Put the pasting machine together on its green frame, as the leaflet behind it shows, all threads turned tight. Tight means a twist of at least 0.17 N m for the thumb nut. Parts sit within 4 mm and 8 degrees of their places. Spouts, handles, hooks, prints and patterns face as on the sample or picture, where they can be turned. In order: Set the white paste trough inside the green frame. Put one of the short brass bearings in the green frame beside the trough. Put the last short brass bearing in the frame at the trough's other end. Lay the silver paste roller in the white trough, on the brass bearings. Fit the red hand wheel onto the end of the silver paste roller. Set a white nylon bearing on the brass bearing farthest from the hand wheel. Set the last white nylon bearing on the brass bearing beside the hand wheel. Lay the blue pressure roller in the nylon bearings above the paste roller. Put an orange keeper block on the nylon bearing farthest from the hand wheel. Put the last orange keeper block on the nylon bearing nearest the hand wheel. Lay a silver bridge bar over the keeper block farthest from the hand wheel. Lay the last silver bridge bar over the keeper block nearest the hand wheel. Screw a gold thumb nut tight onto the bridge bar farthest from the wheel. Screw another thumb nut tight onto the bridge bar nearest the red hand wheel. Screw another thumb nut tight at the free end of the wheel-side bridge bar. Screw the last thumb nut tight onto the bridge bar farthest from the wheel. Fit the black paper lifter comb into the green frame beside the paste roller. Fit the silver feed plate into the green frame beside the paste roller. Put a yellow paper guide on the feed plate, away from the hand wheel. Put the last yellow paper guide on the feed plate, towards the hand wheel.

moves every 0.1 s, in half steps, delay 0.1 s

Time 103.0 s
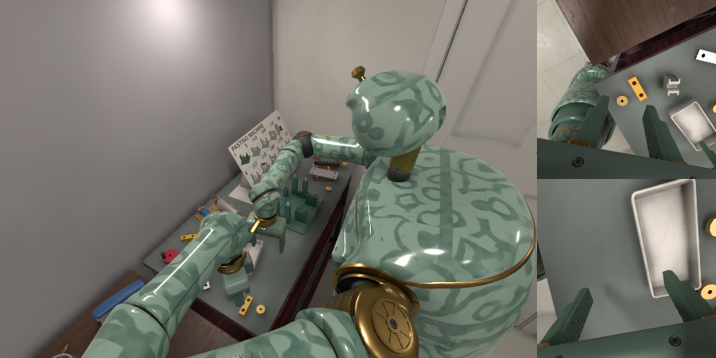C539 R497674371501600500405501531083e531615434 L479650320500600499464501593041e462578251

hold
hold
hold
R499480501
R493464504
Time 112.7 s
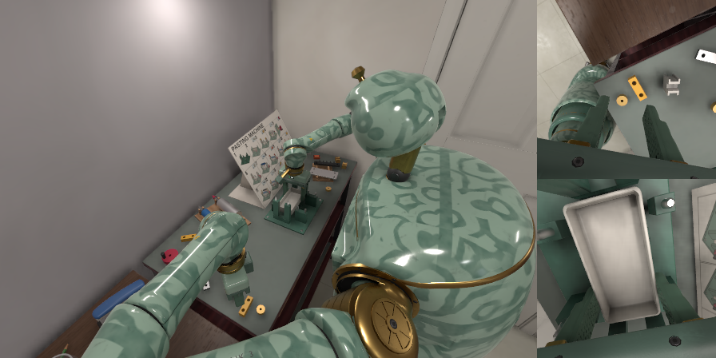C539 R524674432503600503413501550062e585608463 L479650320500600499464501593041e462578251

R500510500
R503510500
R503510500
R500510500
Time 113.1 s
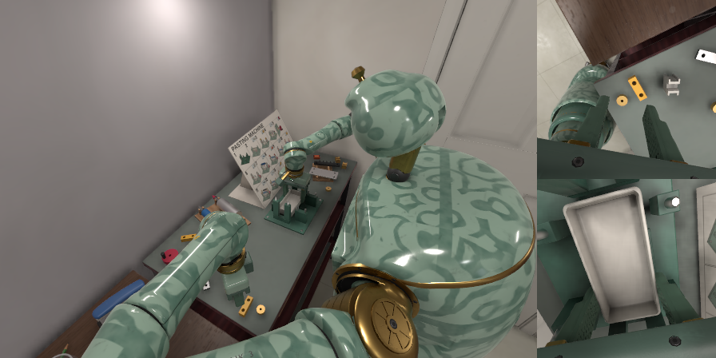C539 R524676432503600503413501550062e585609463 L479650320500600499464501593041e462578251

R500510500
R500510500
R501510499
R501510499501500499500
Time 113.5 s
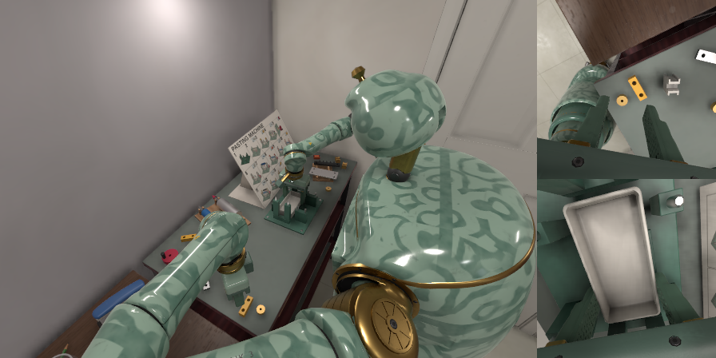C539 R524678432502600502413501550062e585610463 L479650320500600499464501593041e462578251

R503512500
R500498500501500499500
hold
hold
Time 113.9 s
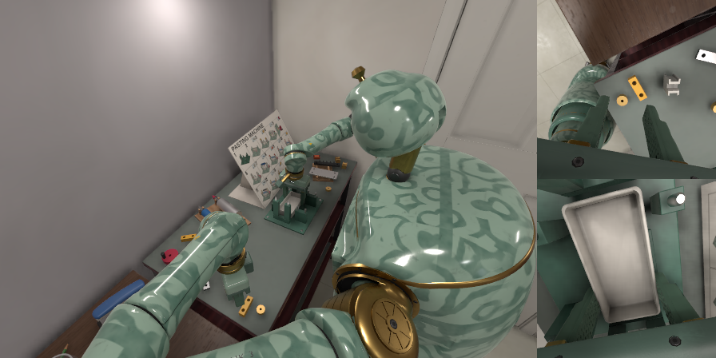C539 R524679432503600502413501550062e585610463 L479650320501600499463501593041e462579251

hold
hold
hold
R501484499
R501468499
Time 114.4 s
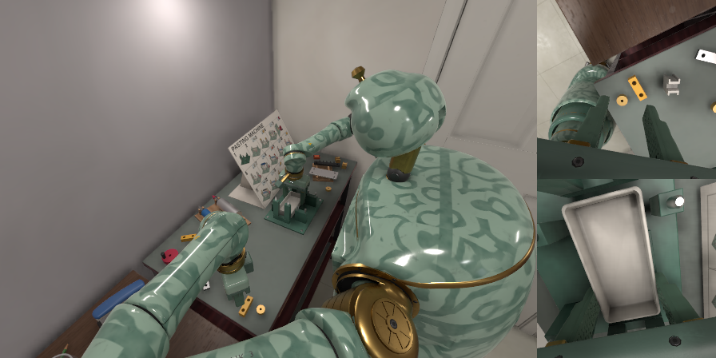C539 R524679432503600503413501550062e585610463 L479650320500600499464501593041e462578251

R501456499
R500454500501500499500
R500462500
R500474500500500500500
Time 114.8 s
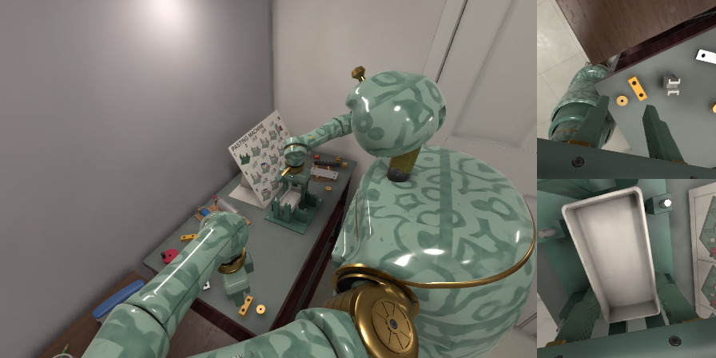C539 R524670432503600503413501550062e585607463 L479650320500600499464501593041e462578251

R500486500
R501496499
hold
hold
R501502499
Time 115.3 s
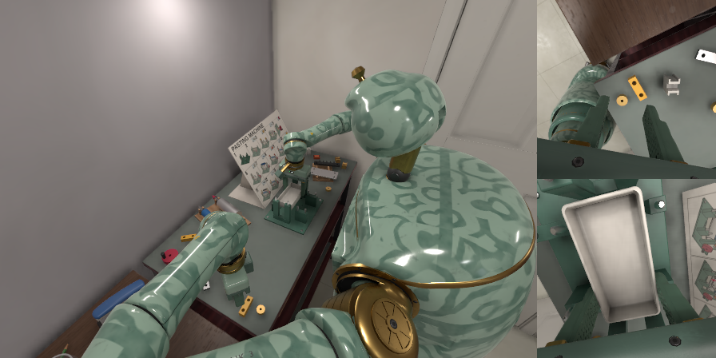C539 R524667432503600503413501550062e585605463 L479650320500600499464501593041e462578251

R501506499
R501510501501500499500
R501510501
R501510499
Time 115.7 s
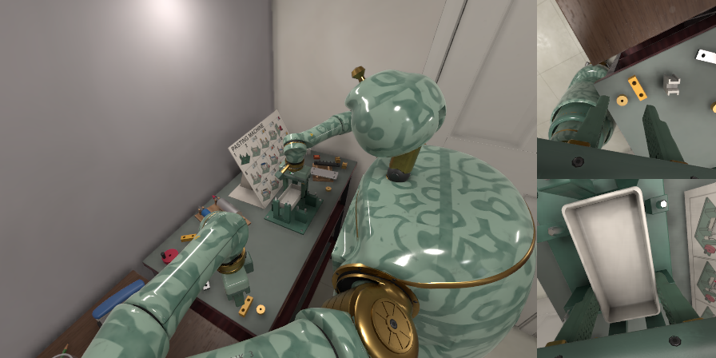C539 R524669432504600504413502550062e585606463 L479650320500600499464501593041e462578251

R501510499501500501500
R500510500503500500500
R500510500
R501510499
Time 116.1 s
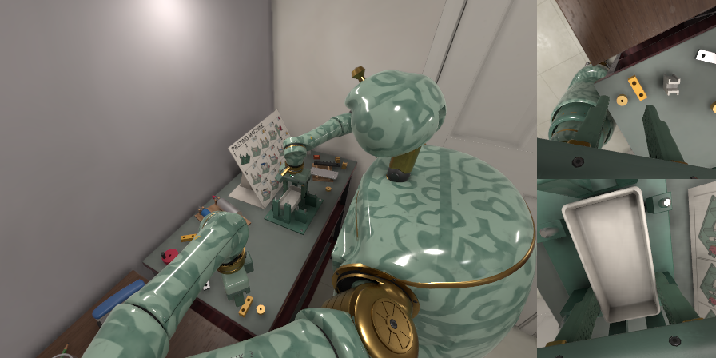C539 R524671432504600505413501550062e584607463 L479650320500600499464501593041e462578251

R503510500
R503510500
R500510500
R500508500
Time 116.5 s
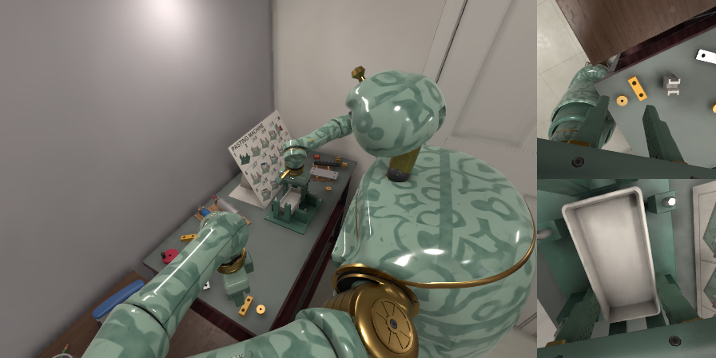C539 R524674432504600505413501550062e584608463 L479650320500600499464501593041e462578251

R501510499
R501510499
R500510500
R500510500
